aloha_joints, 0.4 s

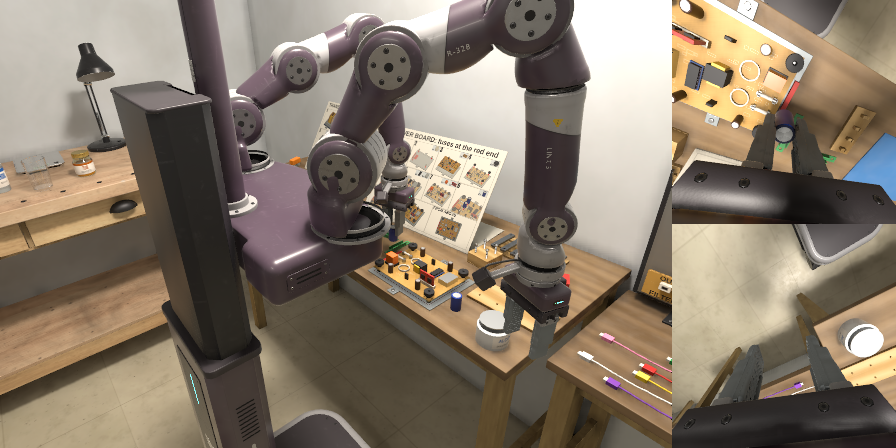R joints 53 26 33 114 -1 7 -34, 238 -422 155, 0 0 -100, 31 95 0, 53. L joints -20 55 5 110 -3 9 39, 404 65 102, 0 1 -100, -28 96 1, 23. Torso joints 806. Base. Camera -325 -693 678, 51 72 -47, 80 -60 -5
[-0.350, 0.966, 0.088, 1.925, -0.052, 0.163, 0.686, 0.25, 0.920, 0.451, 0.577, 1.991, -0.011, 0.120, -0.593, 0.56, 0.806, 0.000, 0.000, 0.000]

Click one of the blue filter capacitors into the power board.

[-0.479, 1.079, 0.048, 1.730, -0.016, 0.284, 1.258, 0.00, 0.920, 0.450, 0.578, 1.993, -0.009, 0.120, -0.594, 0.56, 0.806, 0.000, 0.000, 0.000]
